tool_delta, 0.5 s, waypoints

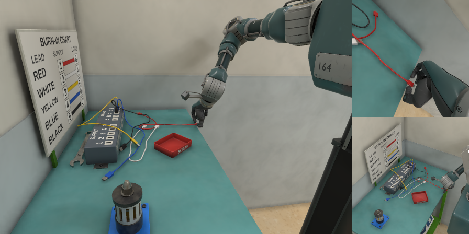R 110 376 810, 3 100 0, -24 0 97, 13, tips 17 27 106, 18 67 108, 6 43 71, -10 41 63, -22 40 56. Base. Camera 1194, 2 39 92, 100 -4 0

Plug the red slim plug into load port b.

R500500495500500500499t500500499i500500500m500501503r500500504l500500502 B500500500
